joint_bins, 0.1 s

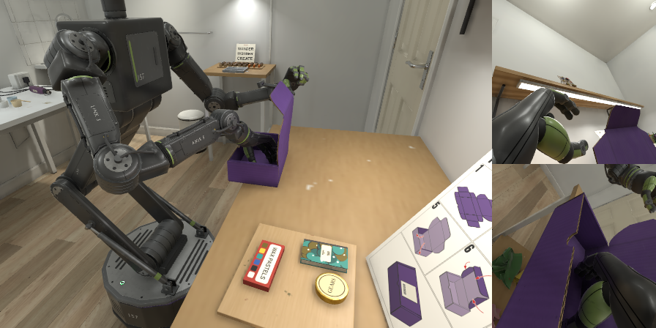R joints 41 32 -61 106 41 -54 -22, 481 -33 794, 44 -6 -90, 22 97 5, 82, tips 8 -3 123, 17 93 125, 4 94 125, -13 94 122, -28 96 107. L joints 25 22 3 76 132 -67 -71, 539 188 1003, 30 -94 -16, -27 8 -96, 43, tips 15 -18 124, 24 -76 125, 6 -76 125, -10 -41 66, -21 -39 58. Torso joints 382. Base. Camera 636 -812 1241, -24 84 -48, 97 26 -1

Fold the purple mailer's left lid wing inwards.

128 128 128 128 128 128 128 209 128 128 128 128 128 128 128 128 128 128 128 128 128 128 128 126 137 117 130 126 147 158 121 128 128 128 128 128 128 128 128 128 128 128 128 128 128 129 128 128 128 128
